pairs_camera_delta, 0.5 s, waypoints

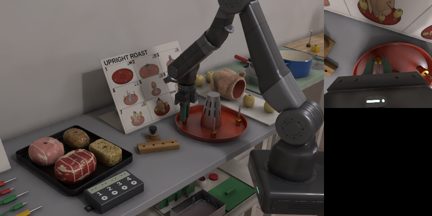R 92 36 1561, -2 90 45, 45 -39 81, 24. Camera 763, 2 -89 -45

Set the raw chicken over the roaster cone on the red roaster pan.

position x=+1 y=-20 z=-10 rotation rx=+0.0 ry=+0.1 rz=+0.0 grip=+13
